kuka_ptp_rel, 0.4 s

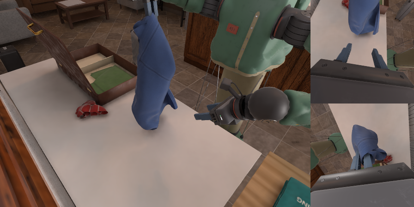R joints 110 41 -83 106 115 -92 -14, 696 -83 515, 0 22 -98, 99 -11 -2, 9. L joints 83 62 -82 114 122 -57 -51, 705 186 290, 0 -75 -66, -100 3 -3, 61. Torso joints 685. Base. Camera 1146 394 736, -52 -53 -67, -72 69 1

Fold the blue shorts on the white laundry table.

R: PTP_REL {A1 2.19, A2 -1.67, A3 1.64, A4 -3.18, A5 2.04, A6 -3.51, A7 -4.18}
R: GRIP(5.6)
L: PTP_REL {A1 -3.23, A2 0.55, A3 0.80, A4 0.07, A5 2.98, A6 3.39, A7 -2.56}
SET_torso({t1 0.8})
